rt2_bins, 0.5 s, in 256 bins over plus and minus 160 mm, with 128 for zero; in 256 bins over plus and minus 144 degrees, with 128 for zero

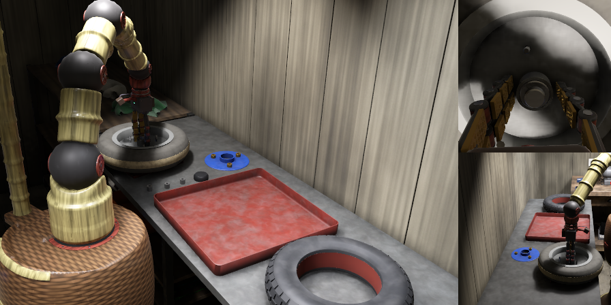R 575 365 91, 0 0 -100, -33 -94 0, 62. Base. Camera -600 -960 849, 72 55 -42, 62 -78 3

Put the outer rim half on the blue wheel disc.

0 128 128 128 128 128 128 240 128 128 128
